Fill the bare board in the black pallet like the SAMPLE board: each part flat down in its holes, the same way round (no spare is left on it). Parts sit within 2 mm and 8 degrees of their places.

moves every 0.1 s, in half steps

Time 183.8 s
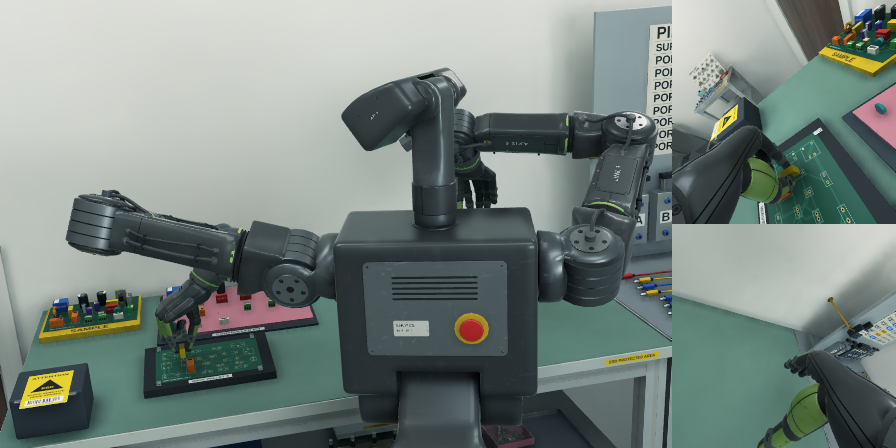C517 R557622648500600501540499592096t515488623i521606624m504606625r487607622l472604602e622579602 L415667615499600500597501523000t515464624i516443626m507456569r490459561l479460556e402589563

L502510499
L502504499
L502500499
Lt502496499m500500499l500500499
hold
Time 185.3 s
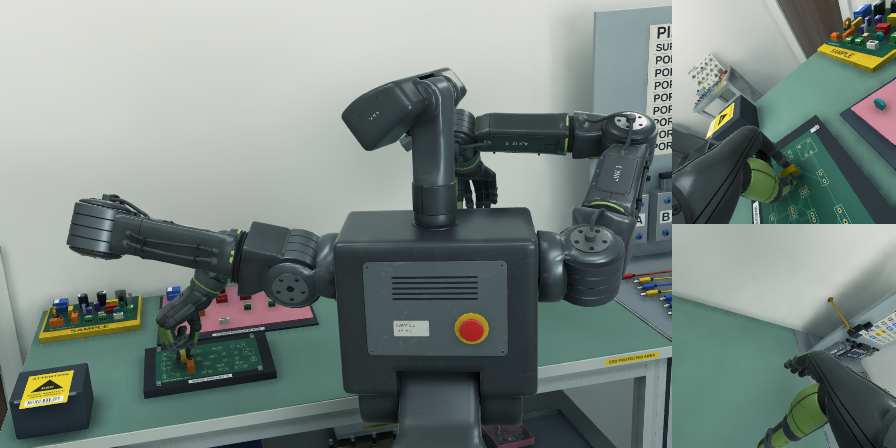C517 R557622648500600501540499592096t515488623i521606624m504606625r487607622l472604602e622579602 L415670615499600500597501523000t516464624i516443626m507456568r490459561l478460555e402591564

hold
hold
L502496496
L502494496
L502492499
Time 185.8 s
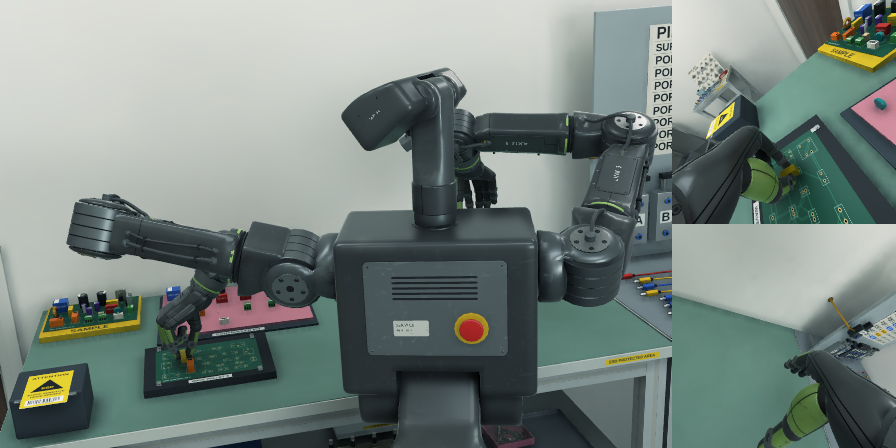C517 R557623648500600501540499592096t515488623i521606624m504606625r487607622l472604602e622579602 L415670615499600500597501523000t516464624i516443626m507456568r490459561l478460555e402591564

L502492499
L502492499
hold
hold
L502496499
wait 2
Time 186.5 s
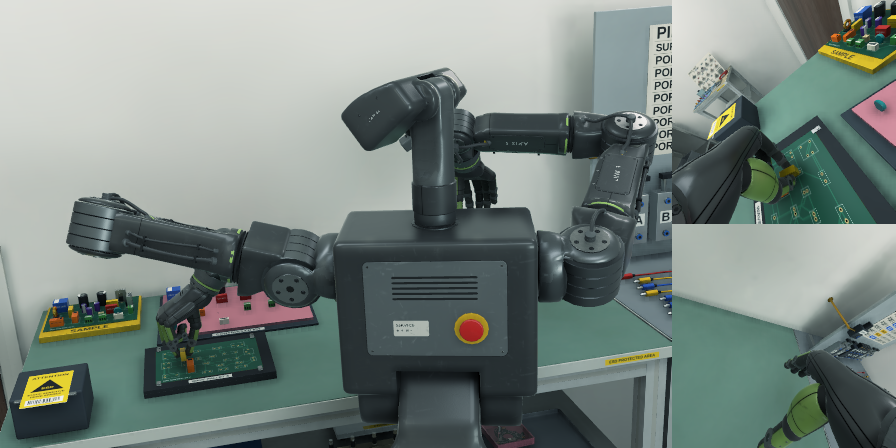C517 R557622648500600501540499592096t515488623i521606624m504606625r487607622l472604602e622579602 L415669615499600500597501523000t515464624i516443626m507456568r490459561l478460555e402590564

L502498496508500504500
L503500495515498509500
L503500495518498509500
L503500495513500507500
L502498496508500504500
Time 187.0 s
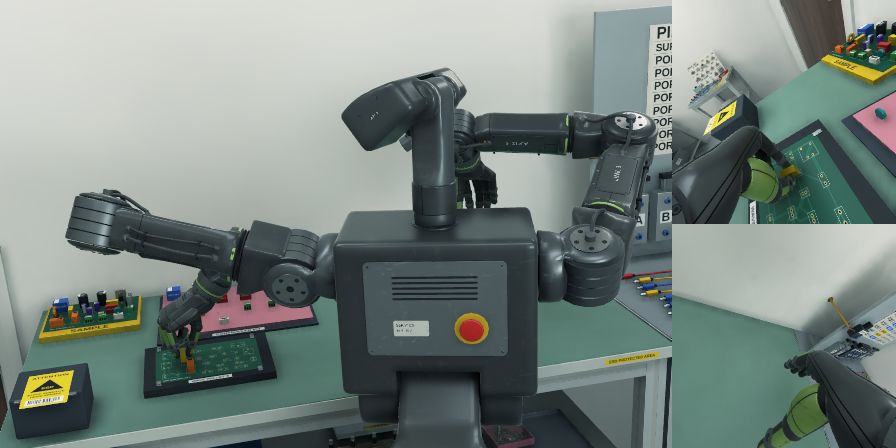C517 R557622648500600501540499592096t515488623i521606624m504606625r487607622l472604602e622579602 L415669614494599511597504523000t515464624i516443626m507456568r490459561l478460555e402588563

hold
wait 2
L502498499
L502500499
L502502499
L502502499
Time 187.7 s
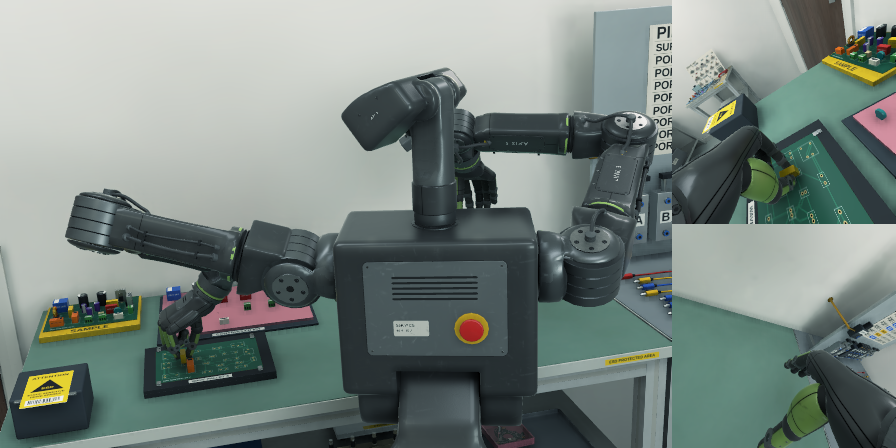C517 R557622648500600501540499592096t515488623i521606624m504606625r487607622l472604602e622579602 L415670614493599512597504523000t515464624i516443626m507456568r490459561l478460555e402588563

L502502499
L500502497
L500502497
L502500499
hold
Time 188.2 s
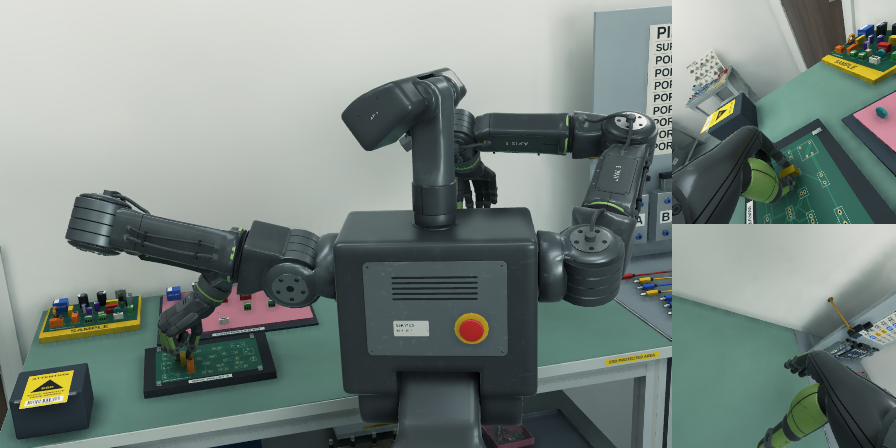C517 R557622648500600501540499592096t515488623i521606624m504606625r487607622l472604602e622579602 L415671614493599512597504524000t515464624i516443626m507456568r490459561l478460555e402589563

hold
Lt500498499i500503499
Lt500499500i500500501
Lt500502500i500498500
Lt500504500i500496499
Lt500508500i499491499m500500502r500500501l500500501
Lt500506500i499493500r500500502l500501502
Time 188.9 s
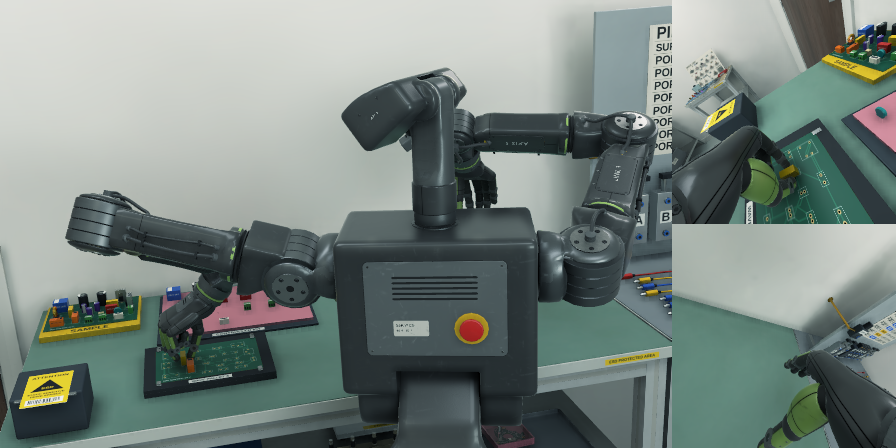C517 R557622648500600501540499592096t515488623i521606624m504606625r487607622l472604602e622579602 L415671614493599512597504523007t515469624i516439625m507456569r490459561l478460555e402589563

Lt500503500i499496500m500500502l501502503
Lm500500502r500500502l501501503
L502492499t500499500m500500502r500500502l500500502
L502482499m500500502
L499466508500504500500m500500502r500500502l500500501
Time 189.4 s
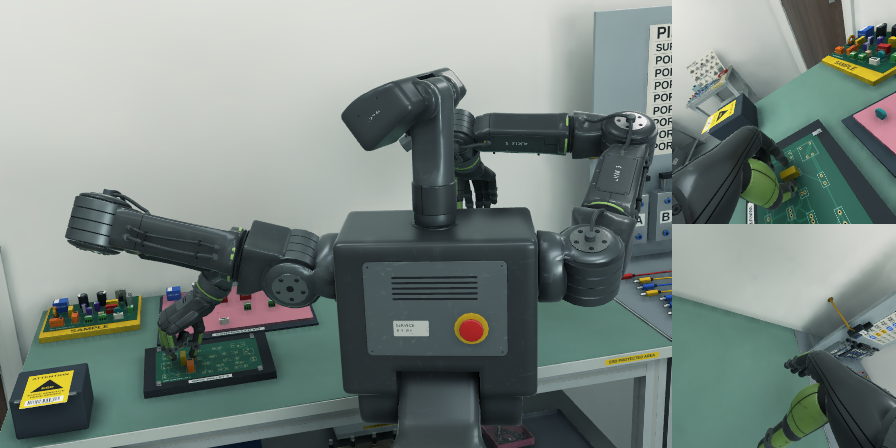C517 R557622648500600501540499592096t515488623i521606624m504606625r487607622l472604602e622579602 L415670614493599512597504524011t515472624i515435626m507456572r491459564l479461558e402588563

L495448522500512500500i500501500
L487448551499528498500m499500502
L479466586496548498500
L472486612496562498500m500500501
L469496625496570498500
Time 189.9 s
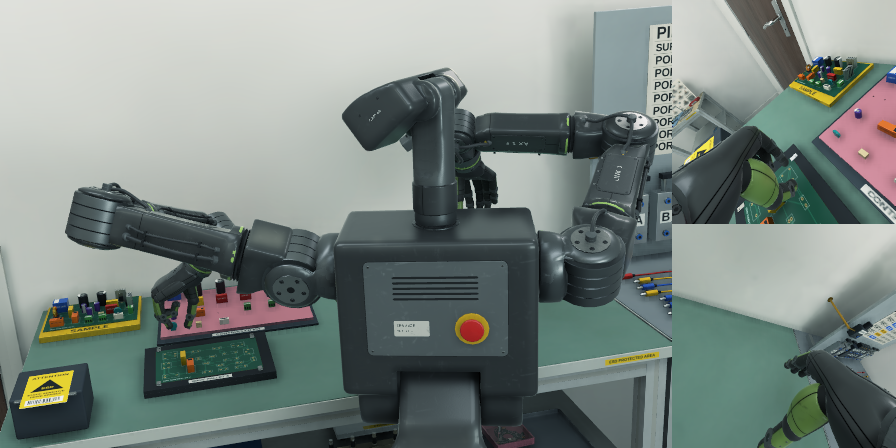C517 R557622647500600501540499592096t515488623i521606624m504606625r487607622l472604602e622579602 L411660632498599511600503491011t515471624i515435626m506456574r491459566l479461559e403587562

L467498632496572501500
L470498632496572501500
L472498628497570503500
L471498618500566503500
L472502612500562503500
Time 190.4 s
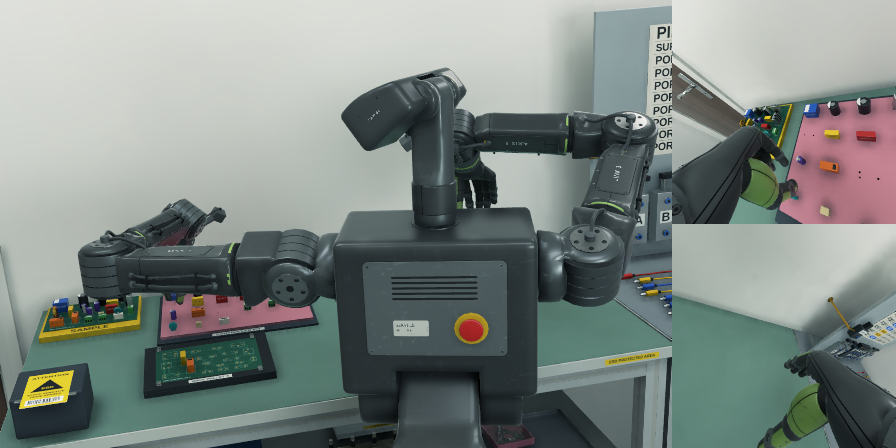C517 R557623648500600501540499592096t515488623i521606624m504606625r487607622l472604602e622579602 L402660666503600504574500433010t515471624i515435626m507456574r491459566l479461559e401614572

L475502612498562504500
L480504616499564506500
L484506605499556506500
L485510587501548504500
L488510568501538504500
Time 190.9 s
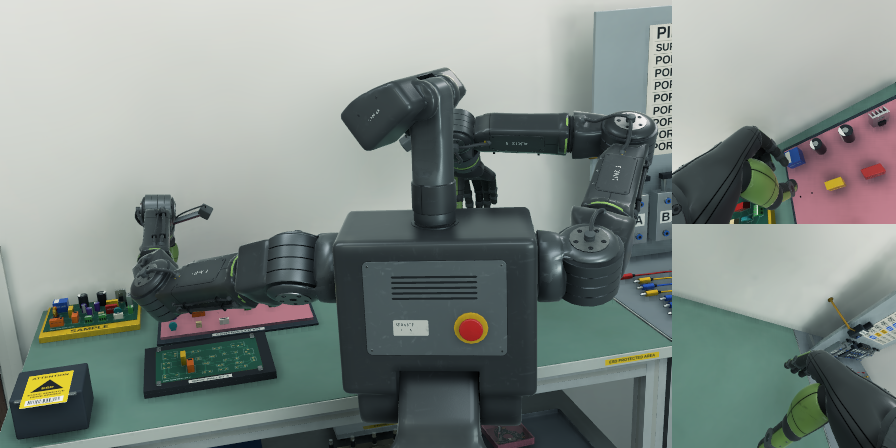C517 R557623648500600501540499592096t515488623i521606624m504606625r487607622l472604602e622579602 L395662693502600499531499405010t515471624i515435626m507456574r491459566l479461559e416631598

L494506546501526504500
L499502524503514503500
L501500507503506503500
hold
hold
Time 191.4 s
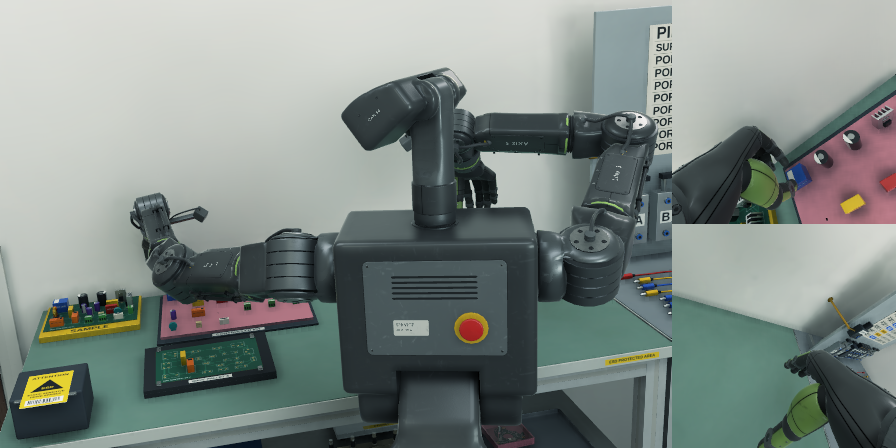C517 R557622648500600501540499592096t515488623i521606624m504606625r487607622l472604602e622579602 L394664700500600500518500402010t515471624i515435626m507456574r491459566l479461559e423628607

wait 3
L503496497
hold
hold
L505502496t500508500i500492500
L505508496
L502512496
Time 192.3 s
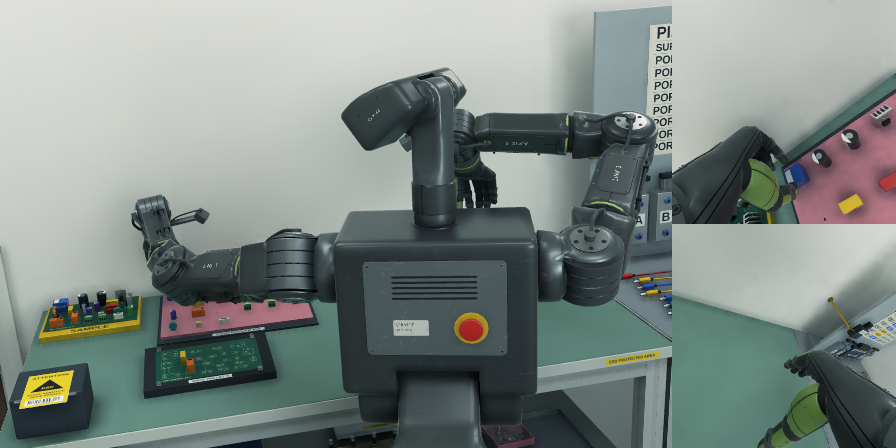C517 R557623648500600501540499592096t515488623i521606624m504606625r487607622l472604602e622579602 L394665700500600500518500402019t515477625i515430626m507456574r491459566l479461559e422629606

L502514496
L502514496
L503510497
L503508497
L503506497
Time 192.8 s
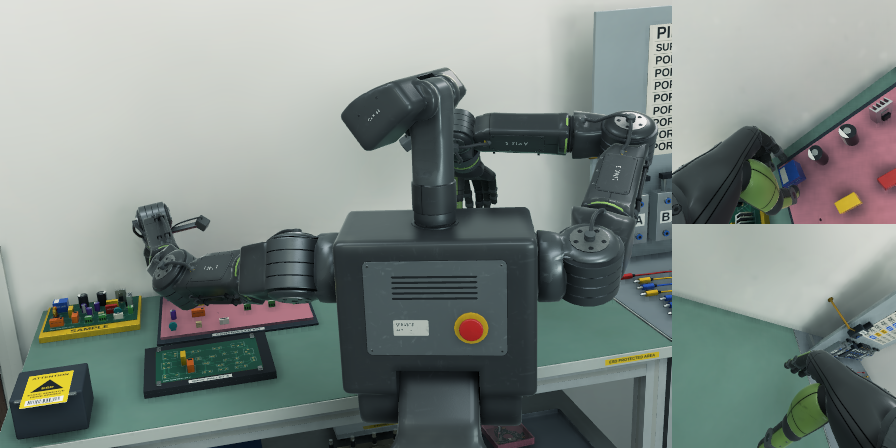C517 R557622648500600501540499592096t515488623i521606624m504606625r487607622l472604602e622579602 L394669700500600500518500402022t515479624i515427626m507456574r491459566l479461559e423630606

L502504496
L502502496
hold
hold
hold
Lt500494500i500506500
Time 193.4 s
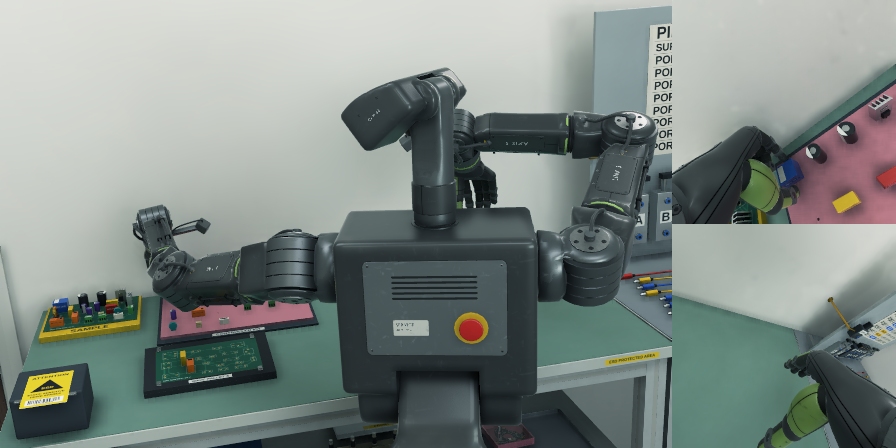C517 R557622648500600501540499592096t515488623i521606624m504606625r487607622l472604602e622579602 L394670700500600500518500402022t515479624i515428626m507456574r491459566l479461559e423631605

hold
Lt500494500i500506500
Lt500495500i500506500
Lt500495500i500504500
Lt500497499i500505499m500500499
Lt501496498i501505498m500500497r499500498l500499498
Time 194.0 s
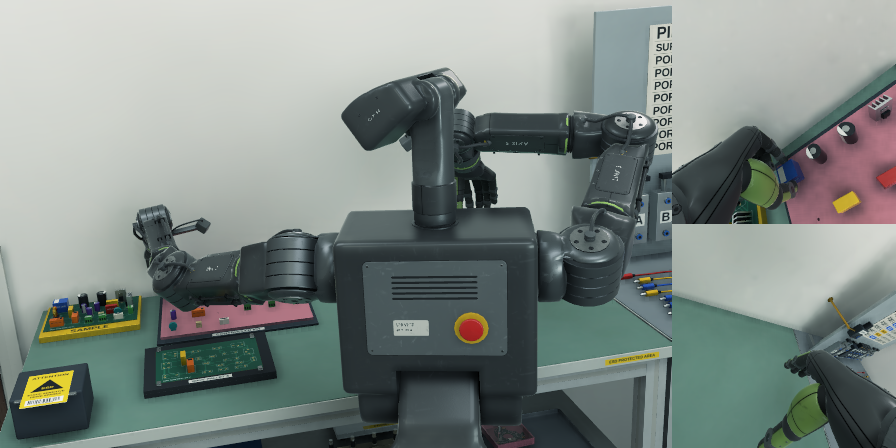C517 R557622648500600501540499592096t515488623i521606624m504606625r487607622l472604602e622579602 L394670700500600500518500402013t515473625i515434626m507456574r490459566l479461559e423631605

L502496499r499500497
L502488499m500500497l500500497
L502476496t500496499i500504499m500500497r500500497l500500498
L502458493
L504438489
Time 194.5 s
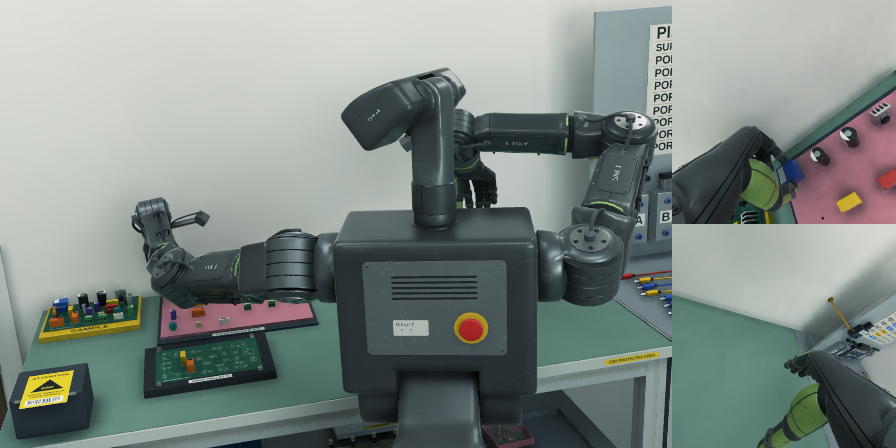C517 R557623648500600501540499592096t515488623i521606624m504606625r487607622l472604602e622579602 L394664700500600500518500402013t515473624i515434625m507456569r490459561l478460556e422629605

L506438469
L508460440
L510480410500498500500e427492397
L514490389e412446365
L518496378e422398358
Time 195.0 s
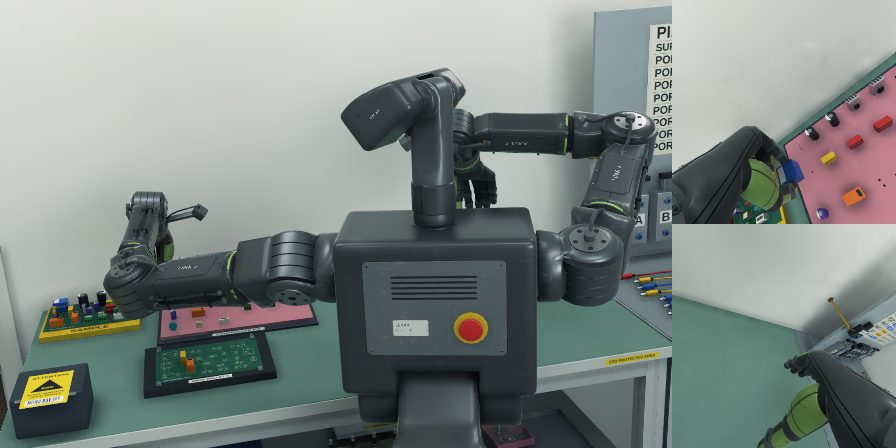C517 R557622648500600501540499592096t515488623i521606624m504606625r487607622l472604602e622579602 L397657679498600501519501402013t515473624i515434625m507456569r490460561l478460556e407624584

L523496382e448354375
L525494390e481342400
L523496384499498496500e506348408
L518498375e521372408
L518502370e531394411
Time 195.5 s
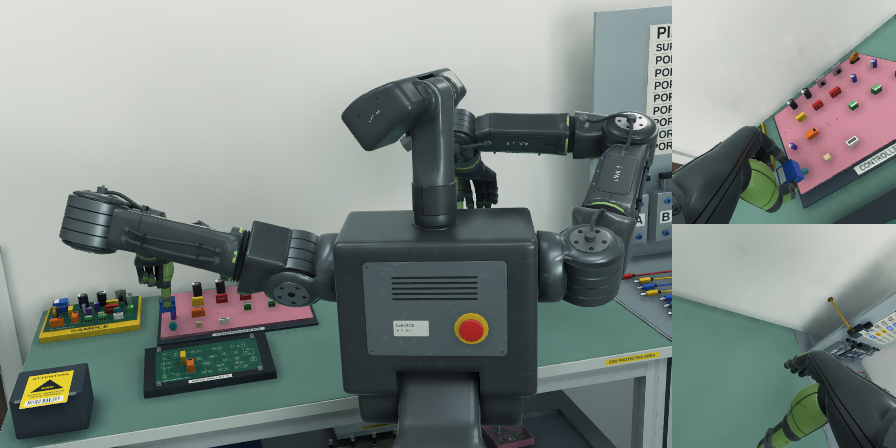C517 R557623648500600500540499592096t515488623i521606624m504606625r487607622l472604602e622579602 L403657648499600500519500402013t515473624i515434625m507456569r490460561l478460556e403585555

R500498497500500500500 L520506371499498498500e535420416
L518514385
L515522403
L513520436
L509512467
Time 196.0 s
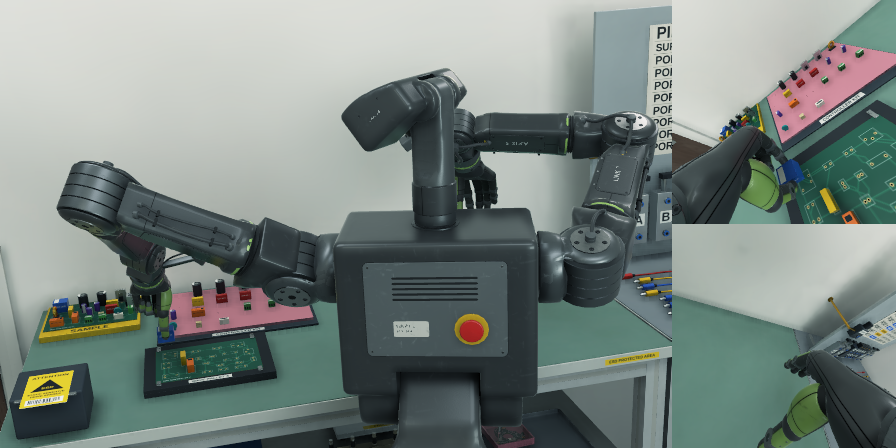C517 R557622647500600500540499592096t515488623i521606624m504606625r487607622l472604602e622579602 L406662624499600500520500402013t515473624i515434625m507456569r490460561l478460556e410571538

L506506488
hold
hold
hold
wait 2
L500498500
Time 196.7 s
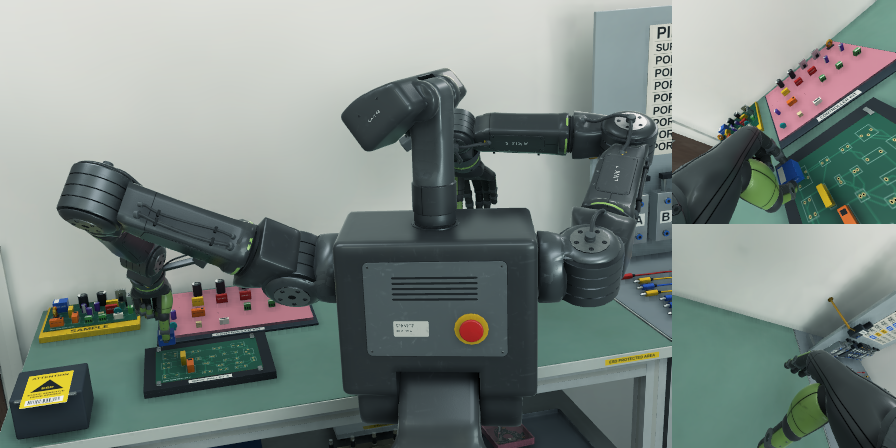C517 R557622648500600500540499592096t515488623i521606624m504606625r487607622l472604602e622579602 L407663623500600500520500402013t515473624i515434625m507456569r490460561l478460556e410571537

L500500500
hold
hold
hold
L504506499
L507514499501500502500
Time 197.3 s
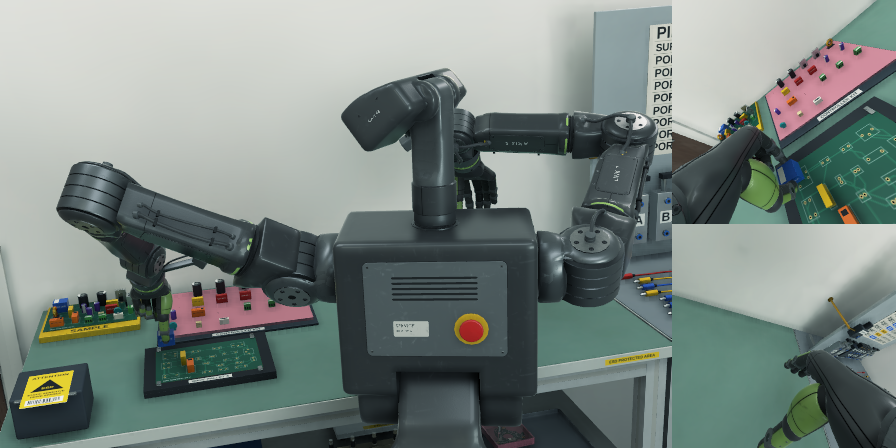C517 R557622648500600500540499592096t515488623i521606624m504606625r487607622l472604602e622579602 L406664623500600500520500402013t515473624i515434625m507456569r490460561l478460556e410572538

L507518499
L503516500
L503512500
L503506500
hold
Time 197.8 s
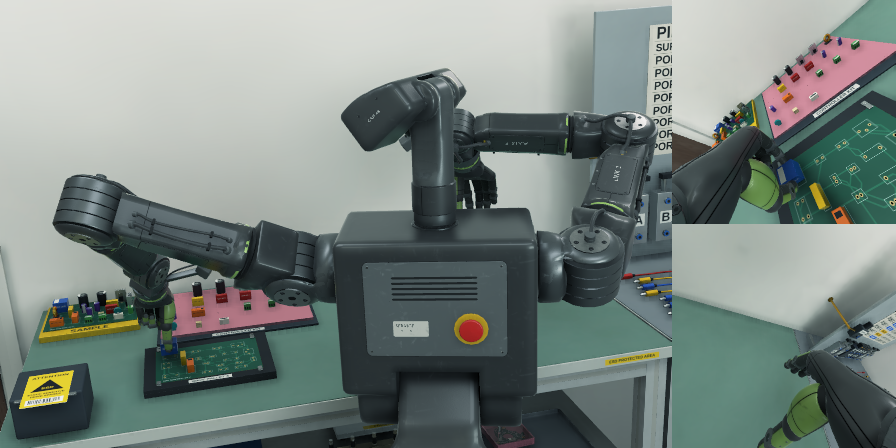C517 R557622648500600500540499592096t515488623i521606624m504606625r487607622l472604602e622579602 L407668623499600500520500402013t515473624i515434625m507456569r490460561l478460556e408576538

L502498499
hold
hold
L502498499500502503500
L503500497
L503500497
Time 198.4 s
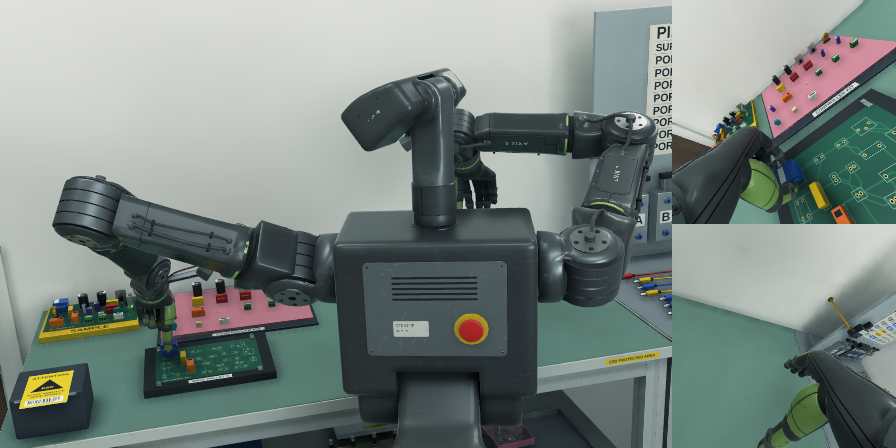C517 R557622648500600500540499592096t515488623i521606624m504606625r487607622l472604602e622579602 L407668623498600500519500402013t515473624i515434625m507456569r490460561l478460556e408576538

L502500499
L502502499
L502502499
L502502499t499496499m500500499r500499499l501500499
L502502499
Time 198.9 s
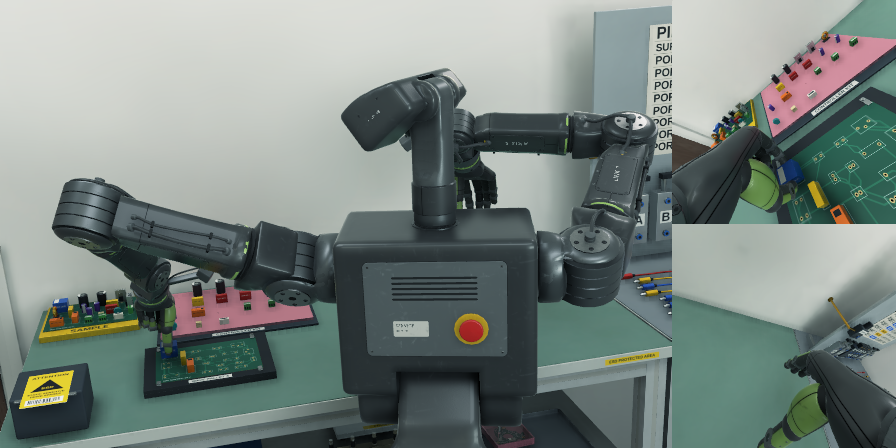C517 R557622648500600500540499592096t515488623i521606624m504606625r487607622l472604602e622579602 L407670623498600500519500402013t515473624i515434625m507456569r490459561l479460555e407577538

hold
hold
hold
Lt500498500i500502500
Lt501500500i500501500
Lt500502500i500498500
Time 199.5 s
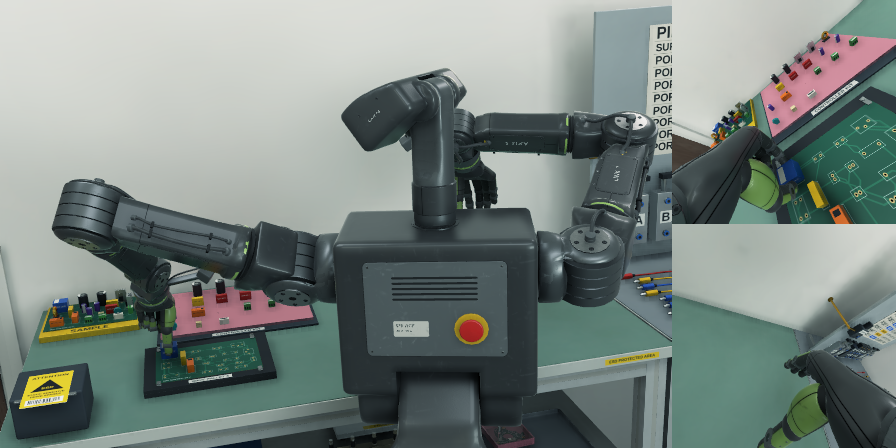C517 R557622648500600500540499592096t515488623i521606624m504606625r487607622l472604602e622579602 L407670623498600500519500402014t515474624i515434626m507456568r490459560l479460555e407577538

Lt500504500i500496500
hold
Lt500502500i500497500m500500502r500500501l500500501
Lm500501503r500501503l500500502
Li500499500m500501503r500501504l500500503
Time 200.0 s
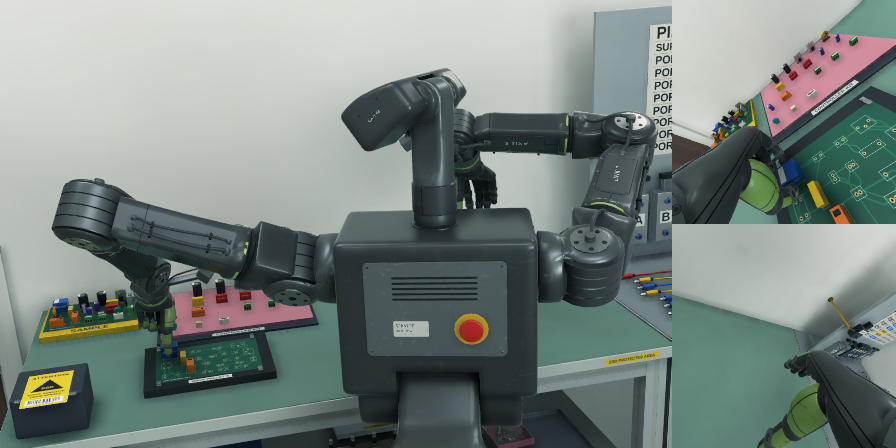C517 R557622648500600500540499592096t515488623i521606624m504606625r487607622l472604602e622579602 L407670623498600500519500402019t514477624i515429626m507457571r490459562l479460556e407577538

L502494499m500500503r500501503l500500502
L503486500r500500502l500500502
L508470507m499500502r500500502
L513454516m499500502
L527456540l501500501
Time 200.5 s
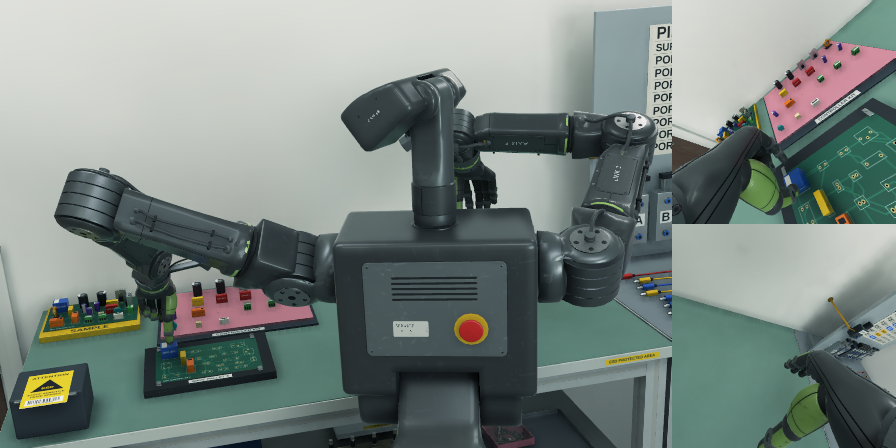C517 R557622648500600500540499592096t515488623i521606624m504606625r487607622l472604602e622579602 L408663626498600500519500402019t514477624i515429626m506457574r490460566l478460559e409574538

L548474572
L560488598
L567496613
L570498616502500499500
L570498610
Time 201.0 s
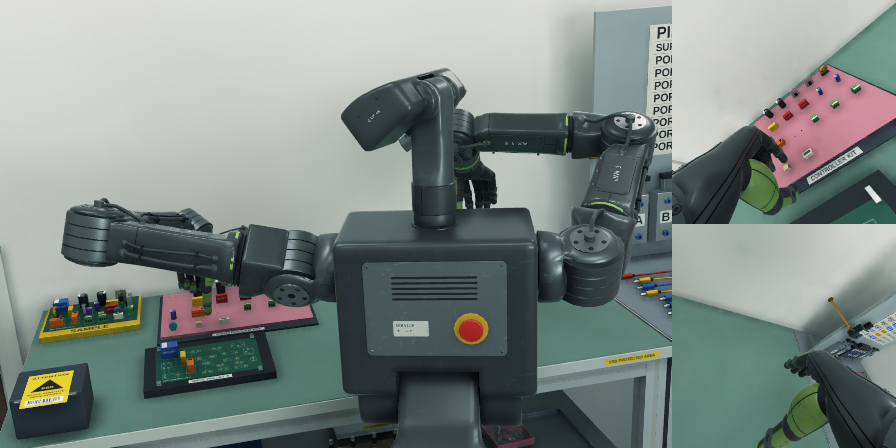C517 R557623648500600500540499592096t515488623i521606624m504606625r487607622l472604602e622579602 L425661654499600500519500402019t514477624i515429626m506457574r490460566l479460559e401591558

L570498606500502500500
L565498604e526658612
L568498607e552634620
L573496613e574596628
L577498615e587566625
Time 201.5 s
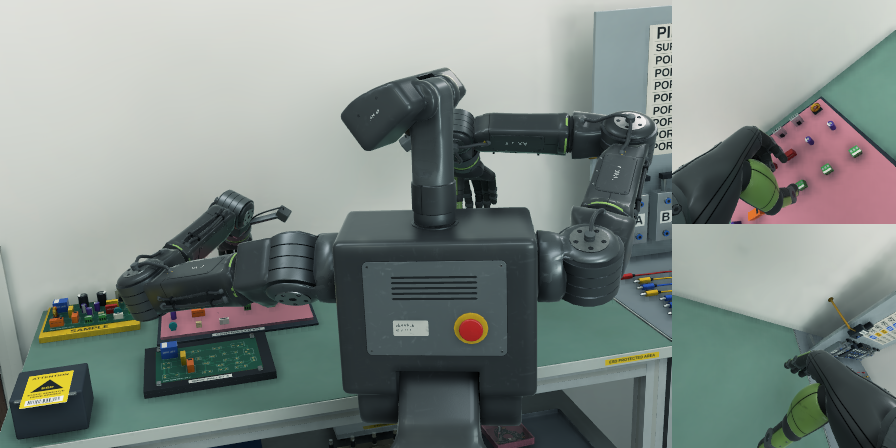C517 R557623648500600500540499592096t515488623i521606624m504606625r487607622l472604602e622579602 L443661683500600499519499402019t514477624i515429626m506457574r490460566l479460559e410628590

L578500617503502500500
L573504613
L564508602
L554512583
L534510552
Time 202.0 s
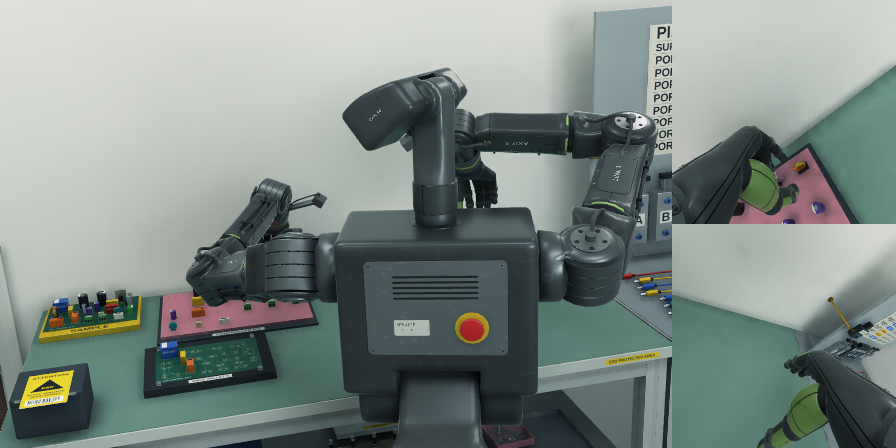C517 R557623648500600500540500592096t515488623i521606624m504606625r487607622l472604602e622579602 L459663708501600499518499402019t514477624i515429626m506457574r490460566l479460559e436634616

L516504526
L503500507
hold
hold
hold
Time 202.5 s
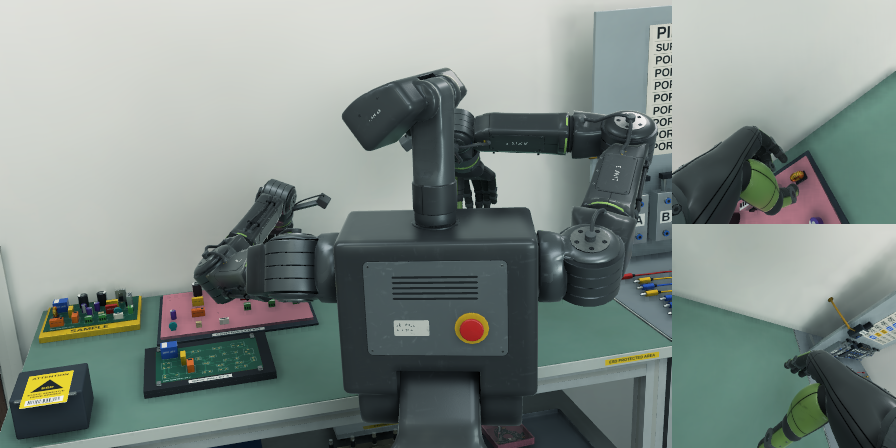C517 R557622648500600500540499592096t515488623i521606624m504606625r487607622l472604602e621579602 L461664712500600500518500402019t514477624i515429626m506457574r490460566l479460559e439633618

L502502499t501496501i500506500
L500508497
L500512497t501495500i500506500
L500512497t500498499i500503499
L502510499t501491498i501509498m500500499r500500499l500500499
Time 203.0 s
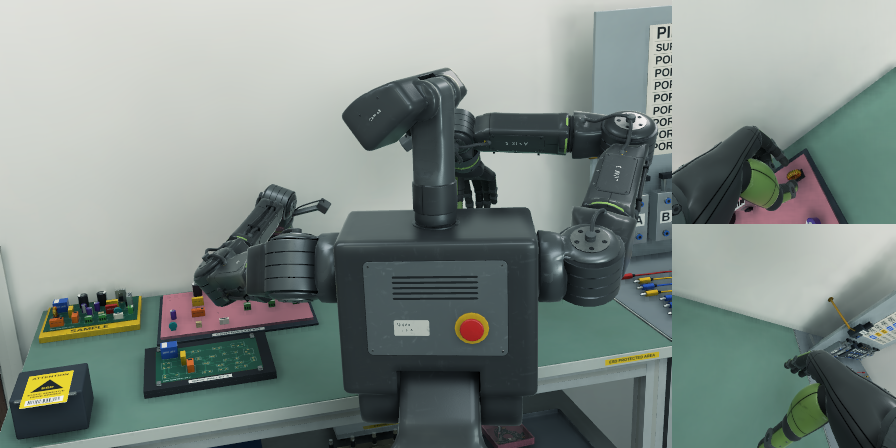C517 R557623648500600500540500592096t515488623i521606624m504606625r487607622l472604602e622579602 L460667712500600500518500402011t515472624i516436625m506457574r490460566l479460559e439635617

L502508499t500498500i500502500m500499500r500500499l500501500
L502508499t500494499i500506499m500500499
L500506497t499503501i499498501m500500501r500500501
L502504496t499502501i499497501
hold
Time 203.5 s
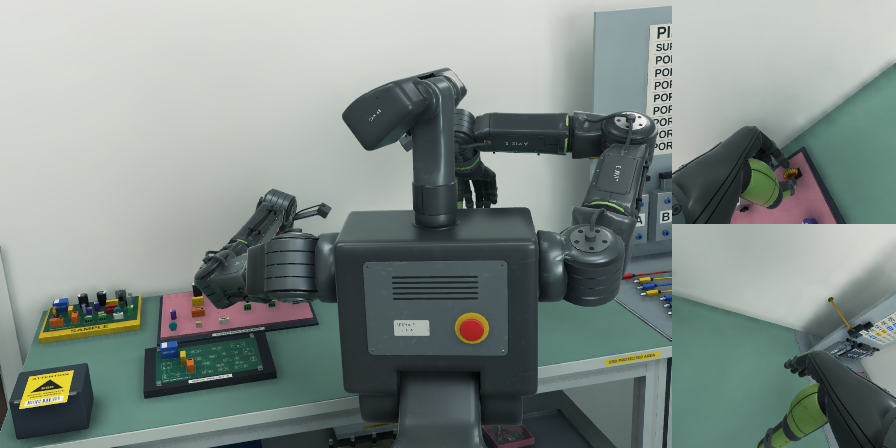C517 R557623648500600500540500592096t515488623i521606624m504606625r487607622l472604602e622579602 L460670712500600500518500402008t515470625i515438626m506457574r490460566l479461559e439636617

L502498499i500498500
hold
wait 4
L502496496
hold
hold
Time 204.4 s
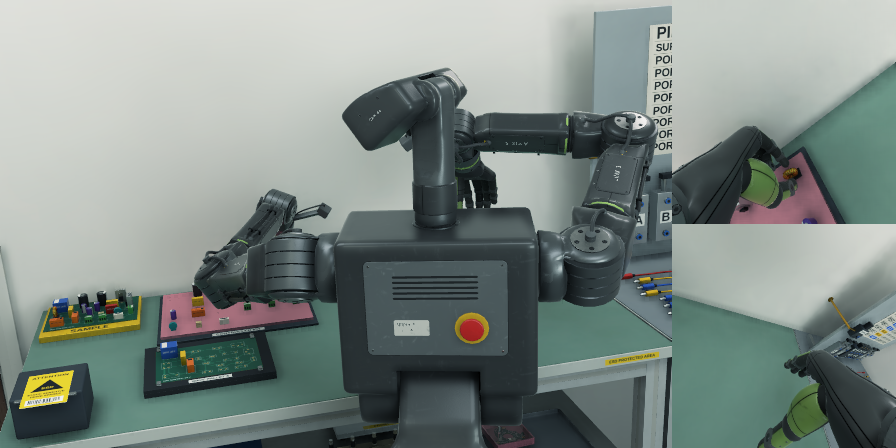C517 R557623648500600500540500592096t515488623i521606624m504606625r487607622l472604602e622579602 L460670712500600500518500402009t515470625i516437625m506457575r490460566l479461559e439636617

hold
Lt500493500i500505500
hold
Lt500493500i500505500
Lt500494499i501505500
Lt500494499i501505500
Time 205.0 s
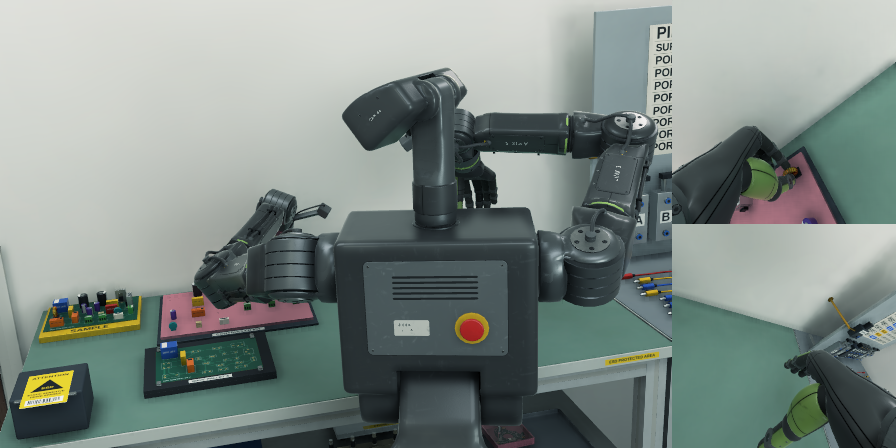C517 R557623648500600500540500592096t515488623i521606624m504606625r487607622l472604602e622579602 L460670712500600500518500402000t515463625i516442626m506457575r490460566l479461559e439636617

Lt500496499i500503499m500500499r500500499
Lt501495498i501505498m500500497r500500497l500499498
hold
L502496496m500500497r500500497l501500497
L502494496m500500497r500499498l500500498
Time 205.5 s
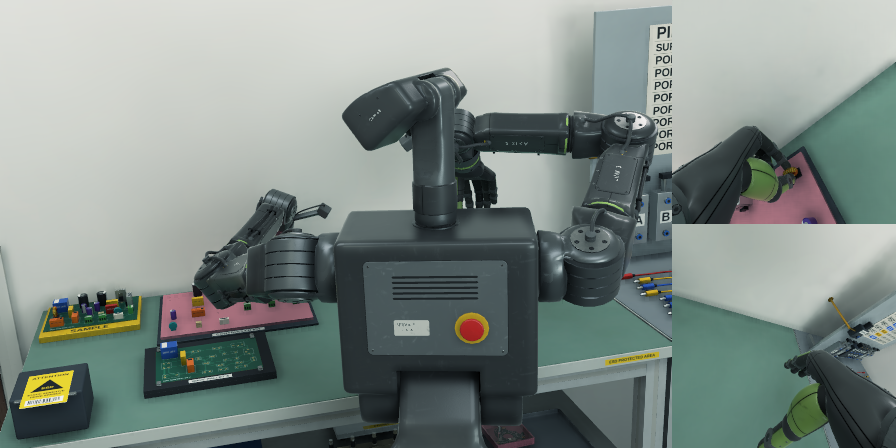C517 R557623648500600500540500592096t515488623i521606624m504606625r487607622l472604602e622579602 L460670712500600500518500402000t515462624i516443626m506456571r490460563l479461557e439636617

L502488499
L502476499m500500498r500499498l500499499
L501458494
L497438490500496500500
L486438470500488500500
